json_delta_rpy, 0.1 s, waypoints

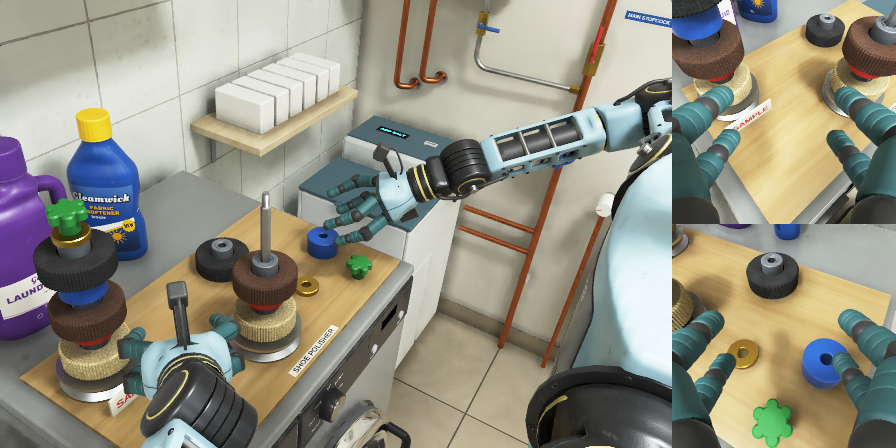R 518 -276 124, 76 41 -50, 47 -88 -1, 80, tips 19 -50 131, 19 46 132, -19 47 132, -19 -47 132. L 492 119 174, 66 -56 -50, -64 -77 0, 70, tips 19 43 131, 19 -43 131, -19 -43 131, -19 43 131. Base. Camera 130 451 678, 39 -72 -57, -85 -51 7

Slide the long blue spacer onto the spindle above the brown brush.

{"right": {"position": {"x": 27.5, "y": -41.8, "z": -12.0}, "rotation": {"roll": -0.6, "pitch": -0.1, "yaw": -7.0}, "grip": 0.72, "thumb": {"thumb_x": 0.0, "thumb_y": 0.6, "thumb_z": -0.9}, "index": {"index_x": 0.0, "index_y": 2.4, "index_z": -1.1}, "middle": {"middle_x": 0.0, "middle_y": 2.4, "middle_z": -1.1}, "ring": {"ring_x": 0.0, "ring_y": -1.4, "ring_z": -1.1}}, "left": {"position": {"x": 0.4, "y": 0.7, "z": 0.3}, "rotation": {"roll": 0.0, "pitch": 0.0, "yaw": -0.9}, "thumb": {"thumb_x": 0.0, "thumb_y": 0.2, "thumb_z": 0.0}, "index": {"index_x": 0.0, "index_y": 0.3, "index_z": 0.7}, "middle": {"middle_x": 0.0, "middle_y": 0.9, "middle_z": 0.0}, "ring": {"ring_x": 0.0, "ring_y": -1.0, "ring_z": 0.2}}, "base": {"forward": 0.1, "left": 0.0, "turn_left": 0.0}}
